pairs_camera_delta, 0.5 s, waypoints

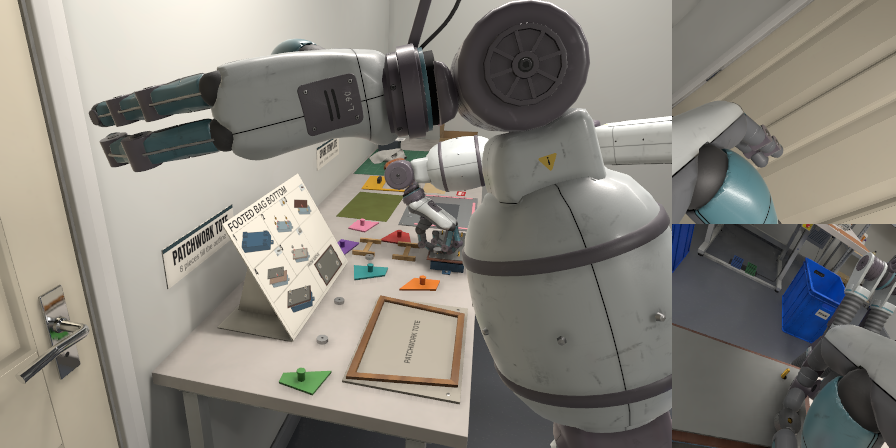R 292 84 1399, 1 93 37, 83 20 -52, 9, tips 24 37 133, 26 77 135, 9 55 81. L -119 -106 408, -73 -16 67, 65 -45 61, 119, tips 21 14 152, 30 -130 154, 6 -130 154. Base. Camera 636, -1 -93 -36

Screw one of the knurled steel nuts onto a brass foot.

R: position x=-3 y=+1 z=+2 rotation rx=+0.6 ry=+43.2 rz=+17.0 grip=-9 thumb thumb_x=+1 thumb_y=+7 thumb_z=-3 index index_x=+1 index_y=-6 index_z=-2 middle middle_x=+0 middle_y=+1 middle_z=-2 | L: position x=+0 y=+0 z=+0 thumb thumb_x=+0 thumb_y=+0 thumb_z=+0 index index_x=+0 index_y=+0 index_z=+0 middle middle_x=+0 middle_y=+0 middle_z=+0 | base forward=+0 left=+0 turn_left=+0.0
